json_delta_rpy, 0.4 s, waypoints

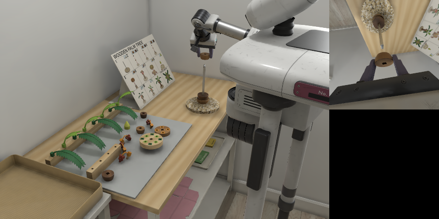R 677 -412 272, 20 -50 -84, 93 37 1, 47. Base. Camera -159 865 774, 57 -68 -46, -76 -64 -1

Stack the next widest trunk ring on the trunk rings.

{"arm": {"position": {"x": 2.0, "y": 0.4, "z": -130.9}, "rotation": {"roll": -0.5, "pitch": 0.2, "yaw": 0.0}, "grip": 0.34}}
